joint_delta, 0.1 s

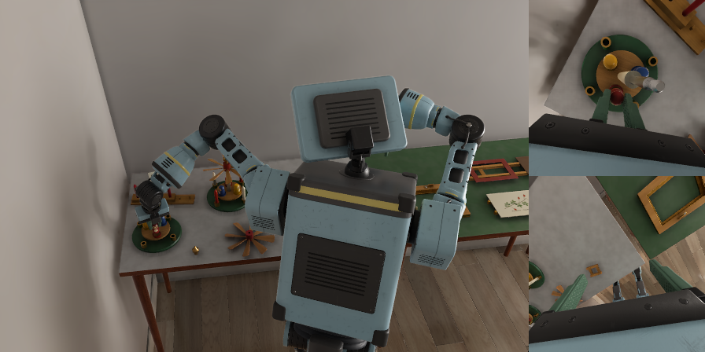R joints 137 12 -94 91 -67 91 -102, 449 0 316, 0 0 -100, 0 -100 0, 110. L joints 129 46 102 106 101 69 67, 71 715 93, 18 18 -97, 68 -73 -1, 23. Torso joints 439. Base. Camera -1053 -118 1462, 72 25 -65, 31 -95 -3

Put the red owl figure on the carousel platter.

L502501502503507498495496 B500500500
